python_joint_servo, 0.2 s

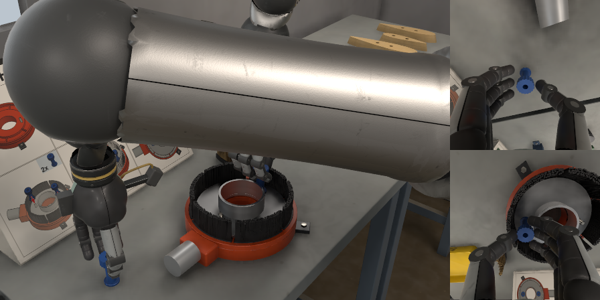R joints 110 15 -110 114 -70 13 108, 427 -28 91, -1 -1 -100, 16 99 -1, 23, tips 0 -20 145, 23 13 146, 0 21 147, -23 14 146. L joints 108 39 -122 99 -68 11 115, 548 248 52, 1 0 -100, -84 55 -1, 34, tips 0 26 145, 23 -25 146, 0 -25 147, -23 -25 147. Torso joints 731. Base. Camera 121 671 593, 40 -75 -53, -88 -48 0
right.servo_j([1.921, 0.255, -1.912, 1.993, -1.217, 0.219, 1.881])
right.gripper.move(0.023)
right.move_thumb(0.000, -0.020, 0.145)
right.move_index(0.023, 0.013, 0.146)
right.move_middle(0.000, 0.021, 0.147)
right.move_ring(-0.023, 0.014, 0.146)
left.servo_j([1.893, 0.682, -2.128, 1.726, -1.180, 0.185, 2.001])
left.gripper.move(0.034)
left.move_thumb(0.000, 0.026, 0.145)
left.move_index(0.023, -0.025, 0.146)
left.move_middle(0.000, -0.025, 0.147)
left.move_ring(-0.023, -0.025, 0.147)
torso.move(0.731)
base.move(0.000, 0.000, 0.000)

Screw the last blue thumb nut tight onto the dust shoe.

right.servo_j([1.920, 0.251, -1.908, 1.992, -1.219, 0.218, 2.375])
right.gripper.move(0.008)
right.move_thumb(0.000, -0.014, 0.143)
right.move_index(0.023, 0.015, 0.146)
right.move_middle(0.000, 0.016, 0.145)
right.move_ring(-0.023, 0.015, 0.145)
left.servo_j([1.893, 0.683, -2.129, 1.725, -1.181, 0.186, 1.999])
left.move_thumb(0.000, 0.027, 0.145)
torso.move(0.730)
